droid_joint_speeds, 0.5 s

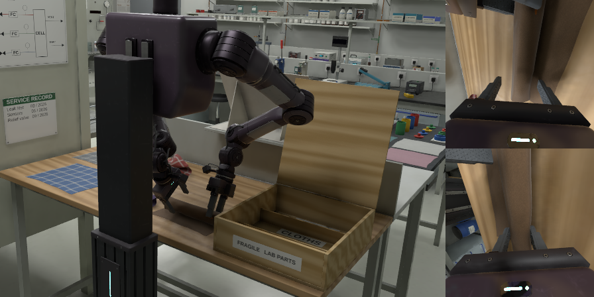R joints 57 20 -110 87 -68 -6 68, 233 -67 880, -44 -1 -90, 90 0 -44, 41. L joints 53 15 -137 112 -32 -89 77, 213 73 900, 58 0 -81, -81 0 -58, 78. Torso joints 940. Base. Camera -982 -932 1544, 79 55 -28, 58 -81 4

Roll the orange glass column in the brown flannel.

[-0.01, 0.12, -0.12, 0.45, 0.23, -0.74, 0.23, 0.64, -0.23, 0.49, 0.70, 0.12, -0.41, 0.51, -0.37, 0.29, 0.004, 0.000, 0.000, 0.000]
